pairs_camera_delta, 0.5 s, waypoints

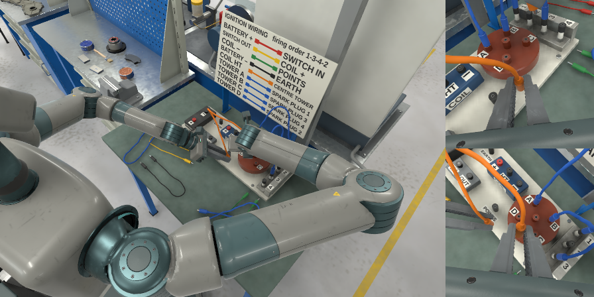R 90 3 1021, 4 11 99, 100 4 -5, 14. L 17 35 1123, 78 35 52, 4 80 -60, 14. Base. Camera 1005, 1 -61 -80

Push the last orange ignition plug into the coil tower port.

R: position x=+33 y=-16 z=+53 rotation rx=+7.8 ry=+20.3 rz=+20.2 grip=-14 | L: position x=+25 y=-110 z=+43 rotation rx=-0.6 ry=-6.6 rz=+2.4 grip=-14 | base forward=+0 left=+0 turn_left=+0.0
